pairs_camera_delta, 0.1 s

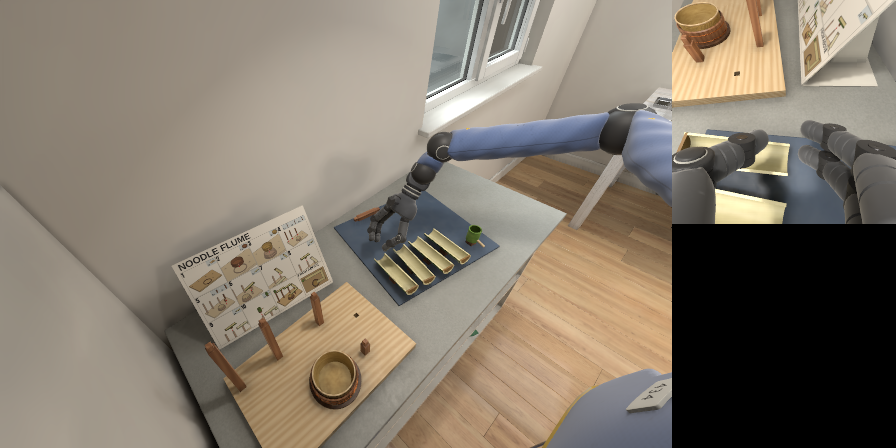R 154 56 1026, -47 84 28, -53 -52 67, 34, tips 0 -29 177, 15 28 178, -15 27 178. Base. Camera 1678, -7 -72 -69

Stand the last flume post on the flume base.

position x=-11 y=-47 z=+51 rotation rx=+7.6 ry=+7.5 rz=-8.2 grip=+1 thumb thumb_x=+0 thumb_y=+0 thumb_z=+0 index index_x=+0 index_y=+0 index_z=+0 middle middle_x=+0 middle_y=+0 middle_z=+0 | base forward=+0 left=+0 turn_left=+0.0
